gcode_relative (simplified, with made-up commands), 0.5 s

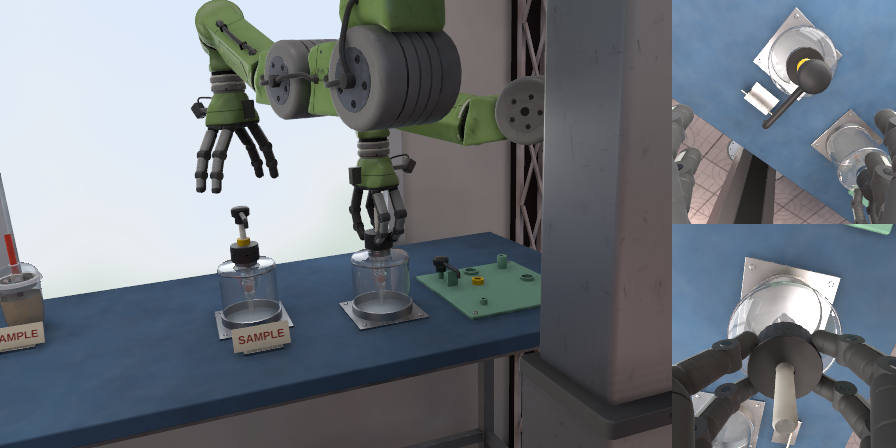R 498 69 153, 0 0 -100, -97 -23 0, 36, tips 19 -26 146, 18 27 146, -18 27 146, -18 -26 146. L 520 318 286, 0 -1 -100, 65 -76 0, 126, tips 18 74 147, 18 -74 147, -18 -74 147, -18 74 147. Base. Camera -458 411 424, 94 -25 -24, -28 -96 -7

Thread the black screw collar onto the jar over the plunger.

T1 G91 G1 X-0.1 Y-0.4 Z0.4 A-0.1 B-0.2 C-55.9 S21.2
T1 M100 (index) 0.0 -1.1 0.1
T1 M100 (middle) 0.0 -0.2 0.9
